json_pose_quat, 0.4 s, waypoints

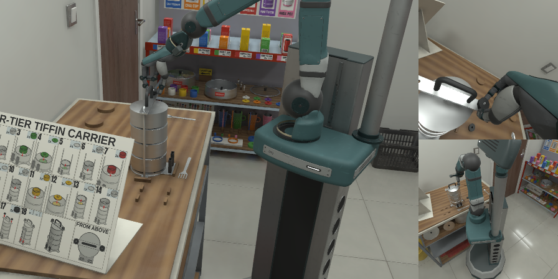R 236 -410 1148, 8 2 -100, 25 -97 0, 13, tips 15 26 124, 16 64 125, 6 44 72. Base. Camera 1176 459 1620, -74 -51 -45, -59 80 6
{"arm": {"position": [0.236, -0.410, 1.148], "rotation": [0.006, -0.991, -0.127, -0.039], "gripper": 0.013, "thumb": [0.015, 0.026, 0.124], "index": [0.016, 0.064, 0.125], "middle": [0.006, 0.044, 0.072]}, "base": [0.000, 0.000, 0.000]}

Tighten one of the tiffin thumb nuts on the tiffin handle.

{"arm": {"position": [0.234, -0.410, 1.147], "rotation": [-0.013, -0.979, 0.061, -0.192], "gripper": 0.000, "thumb": [0.017, 0.034, 0.122], "index": [0.016, 0.056, 0.123], "middle": [0.006, 0.044, 0.067]}}
